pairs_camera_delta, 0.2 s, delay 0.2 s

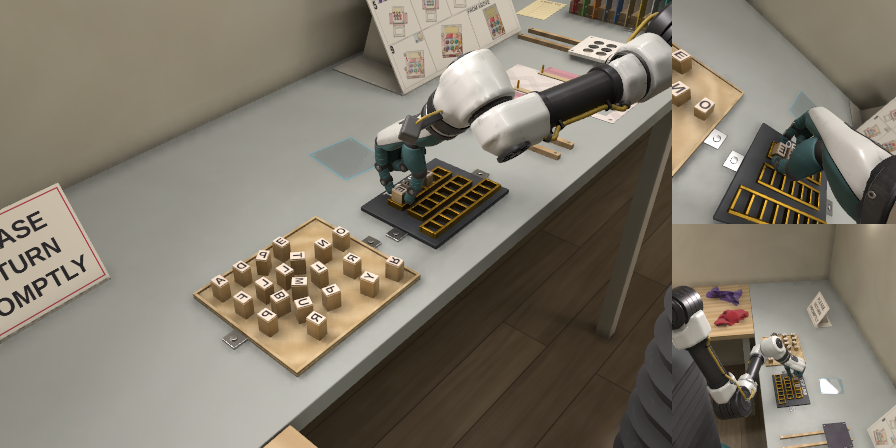R 94 -50 1004, 4 80 60, -71 -41 58, 11, tips 16 28 124, 16 64 126, 7 45 62, -10 43 56, -22 42 51. Base. Camera 604, -3 -80 -60

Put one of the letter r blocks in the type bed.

position x=-1 y=-15 z=-15 grip=+3 thumb thumb_x=+0 thumb_y=-2 thumb_z=+0 index index_x=+0 index_y=+3 index_z=+0 middle middle_x=-1 middle_y=+0 middle_z=+8 ring ring_x=+0 ring_y=-3 ring_z=+7 little little_x=+1 little_y=-2 little_z=+6 | base forward=+0 left=+0 turn_left=+0.0
